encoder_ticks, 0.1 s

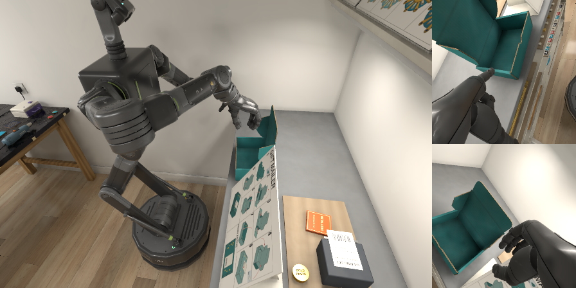R joints 114 45 -104 112 80 -59 47, 473 -116 1135, 0 0 -100, 90 43 0, 30, tips 16 24 125, 21 69 126, 4 69 125, -13 69 121, -27 71 109. L joints 25 37 -21 120 50 -100 1, 380 209 952, -19 15 -97, -75 61 24, 94, tips 15 17 121, 27 -144 96, 5 -40 64, -10 -38 58, -21 -38 55. Torso joints 370. Base. Camera 491 -794 1606, -14 76 -64, 99 15 -4
3341,2559,860,3327,2956,1380,2587,30,16,24,125,21,69,126,4,69,125,-13,69,121,-27,71,109,2327,2465,1812,3419,2622,916,2060,94,15,17,121,27,-144,96,5,-40,64,-10,-38,58,-21,-38,55,370,0,0,2048

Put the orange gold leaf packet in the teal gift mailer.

3341,2559,860,3327,2956,1380,2588,33,15,22,125,21,73,127,4,71,126,-13,68,121,-27,71,109,2327,2465,1812,3419,2622,916,2060,94,15,17,121,27,-146,94,5,-39,65,-10,-37,59,-20,-37,55,370,0,0,2048
